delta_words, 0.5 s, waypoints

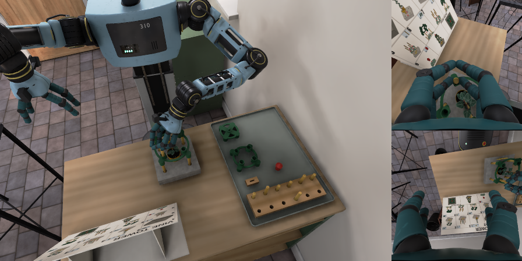R -441 505 453, 0 100 0, 99 0 16, 112, tips 19 -66 131, 19 66 131, -19 66 131, -19 -66 131. L -180 725 467, -56 71 -42, -59 0 80, 0, tips 19 5 131, 19 -8 130, -19 -13 131, -19 11 131. Base. Camera 951, -5 81 59, 100 6 0

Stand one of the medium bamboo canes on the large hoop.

R right 0t500500500i500500500m500500500r500500500 L up 2 open 22t500515500i500488501m500495500r500508500 B500500500
